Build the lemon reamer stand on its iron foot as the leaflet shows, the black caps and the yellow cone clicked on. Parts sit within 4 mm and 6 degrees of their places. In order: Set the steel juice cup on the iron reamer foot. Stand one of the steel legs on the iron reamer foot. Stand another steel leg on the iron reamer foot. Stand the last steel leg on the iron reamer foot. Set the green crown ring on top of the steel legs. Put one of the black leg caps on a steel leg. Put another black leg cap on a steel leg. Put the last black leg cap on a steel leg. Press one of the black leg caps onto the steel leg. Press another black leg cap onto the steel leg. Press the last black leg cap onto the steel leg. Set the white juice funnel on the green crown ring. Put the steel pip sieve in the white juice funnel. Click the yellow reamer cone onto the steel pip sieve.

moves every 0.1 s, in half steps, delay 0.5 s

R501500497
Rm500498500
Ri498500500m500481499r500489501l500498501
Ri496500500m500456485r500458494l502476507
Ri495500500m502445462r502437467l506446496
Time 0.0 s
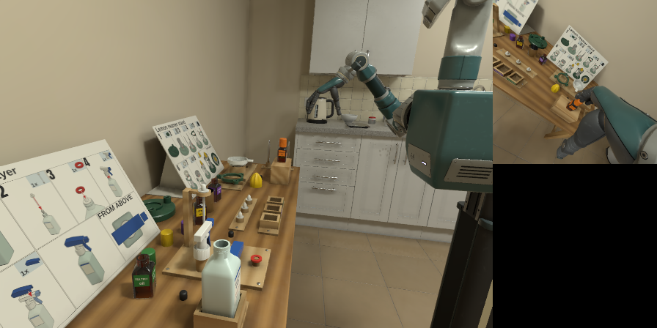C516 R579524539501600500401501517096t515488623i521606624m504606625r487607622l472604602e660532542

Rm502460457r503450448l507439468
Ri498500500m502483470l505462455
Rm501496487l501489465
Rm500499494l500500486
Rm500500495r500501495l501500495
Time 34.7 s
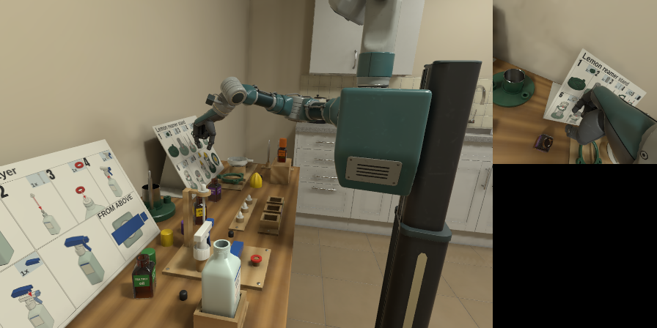C516 R466553500498600501413498549015t515526624i515568625m507544574r490540566l479539560e554522538

R570500593500522500500
R570498593502524499500
R570500593502524499500
R568498594500524500500
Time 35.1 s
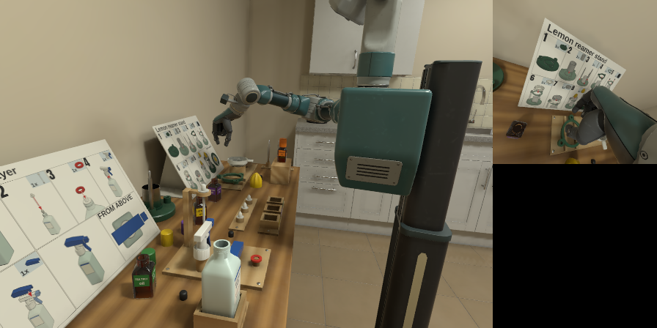C516 R480553520498600501422498563015t515526624i515568625m507544574r490540566l479539560e573521543

R570500593500522500500
R571498594500522500500
R571500594502524499500
R570498593500524500500
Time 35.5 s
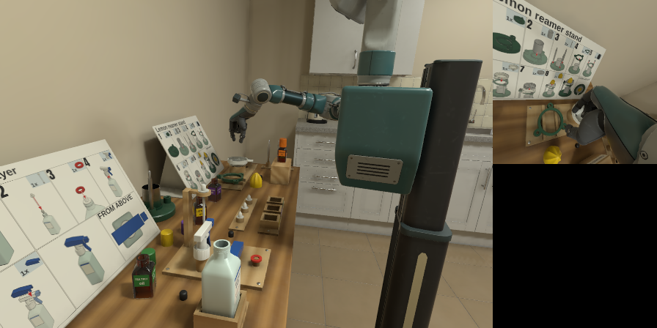C516 R494553540499600501434499575015t515526624i515568625m507544574r490540566l479539560e590519544

R570498593500524500500
R570498593500524500500
R570500593502524499500
R570500593502522499500
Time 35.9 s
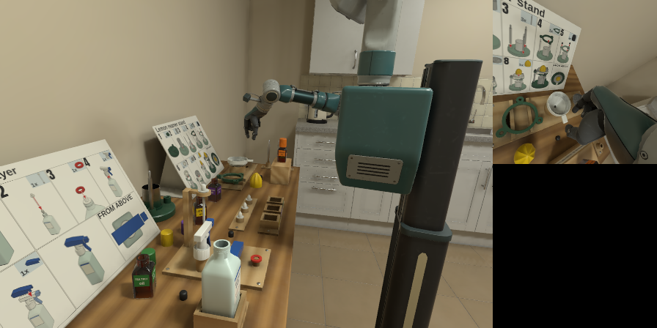C516 R507553560499600500446499584015t515526624i515568625m507544574r490540566l479539560e605517542

R571500594502522499500
R568502591500524500500
R560512578500522500500e503506500
R547522562500518500500e500506503
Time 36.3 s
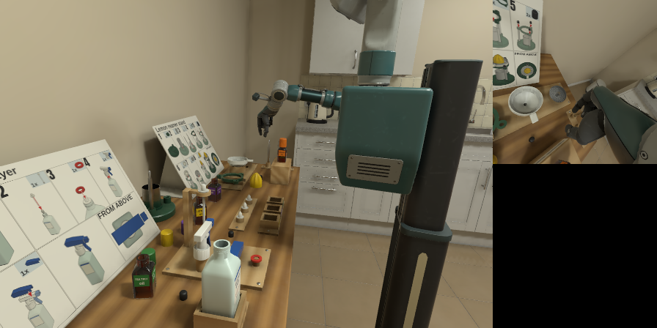C516 R521553579499600500462500592015t515526624i515568625m507544574r490540566l479539560e613515539

R529526536503510500500e500504503
R513522513503506500500e500500500
Re500502503
R502504496
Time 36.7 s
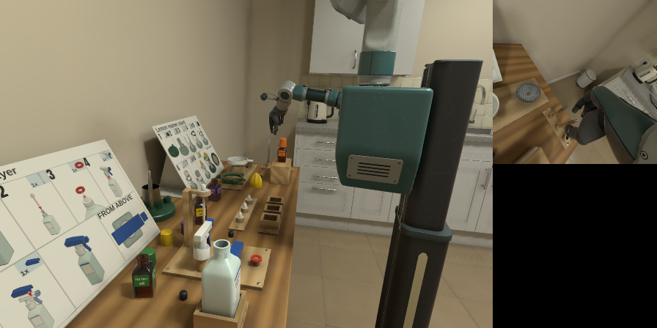C516 R535554599500600499477500597015t515526624i515568625m507544574r490540566l479539560e617514538

hold
R500498497
hold
hold
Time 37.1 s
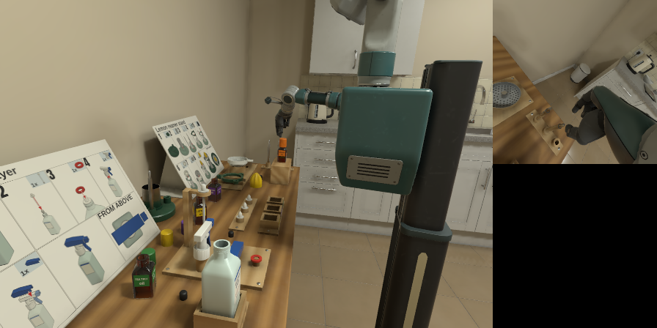C516 R542559608499600500486500599015t515526624i515568625m507544574r490540566l479539560e617515538

hold
hold
R497496497
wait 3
R504518486
R505540478
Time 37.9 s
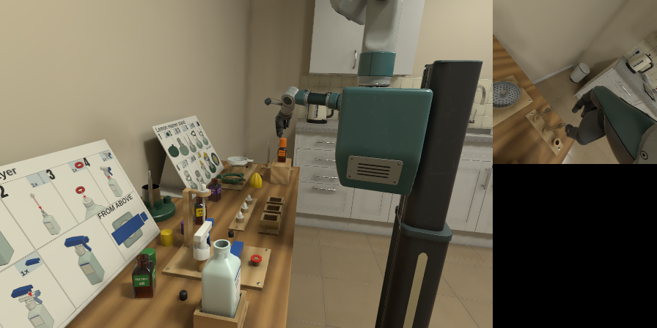C516 R542560608500600500486500599015t515526624i515568625m507544574r490540566l479539560e617515538

R505554481
R502554490t500502500i500498500
R500542497t500504500i500496500
R500528497i500496500
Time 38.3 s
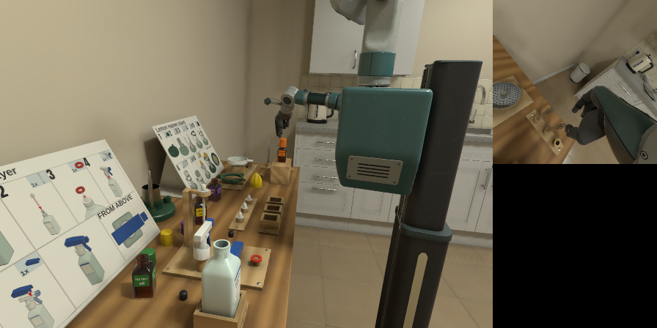C516 R541559608500600500486500599015t515526624i515568625m507544574r490540566l479539560e616515538

R502512496t500504500i500495500
Rt500503500i500495500
Rt500503500i500495500
Rt500503500i501495500
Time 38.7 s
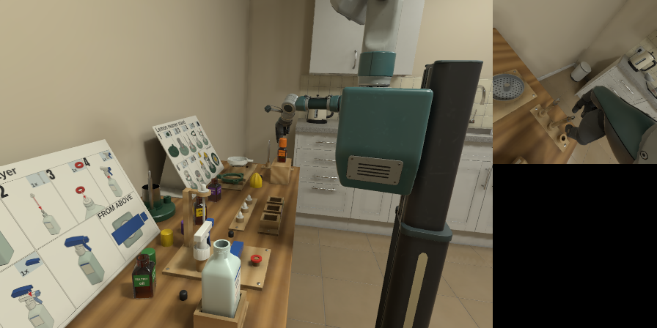C516 R542569606500600500486500599014t515526624i515568625m507544574r490540566l479539560e618515538

Rt500503500i501495500
Rt500504500i501495500
Rt500501499i500497499
Rt500506498i500494497m500500498r500500498l500500499
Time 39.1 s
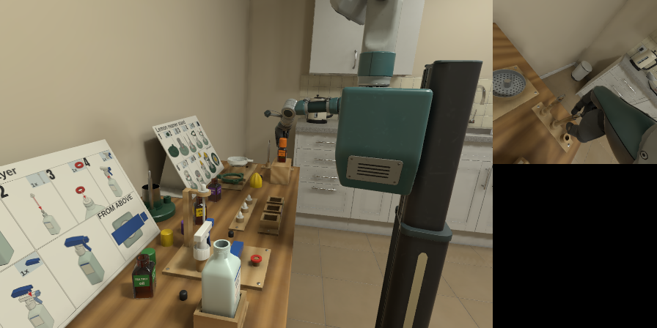C516 R542573605500600500486500599007t515531624i515562625m507544574r490540566l479539560e618515538

Rt501510497i502490496m500500497r500500497l500500497
Rt501511496i502490496m500500497
R500492497t501511497m500500497r500500497l501500497
R500470497t501511497i501489496m500500497r500500497
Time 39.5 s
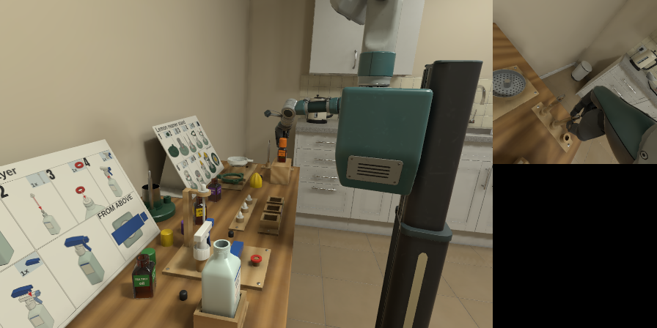C516 R542573605500600500486500599002t515533624i516558626m507544574r490540566l479539560e618515538

R499442496500498500500m500500497l501501498
R489418483500492500500t501512496m500500497r500500497l500500498
R475410469500486500500m500500497l500500498
R453420448500482500500m500500497r500501497l500500498
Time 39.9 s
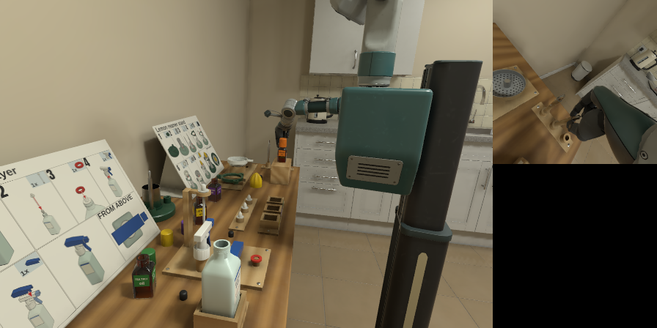C516 R542573606500600500486500599001t515534624i517556625m507544572r490540564l479539557e618515538

R435438432500480500500
R425458419500480500500i502488496m500500497r500501498l500501498
R422468416500480500500
R421474415499480498500
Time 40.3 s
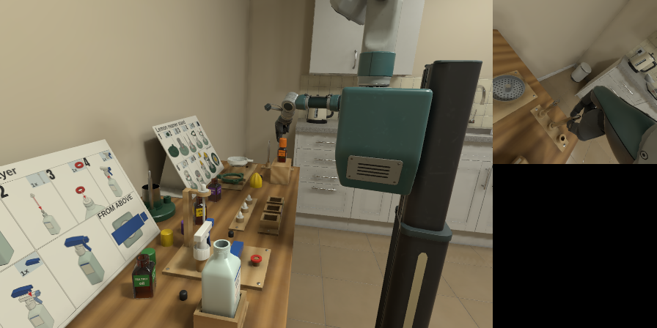C516 R541563605500600500484500599001t515535624i516556625m507544568r490540561l479540555e619514537

R421476415500480500500m500501499r499501499l500501499
R420480413498480501500e449504516
R423480413498480501500
R421480412500480500500r500502499
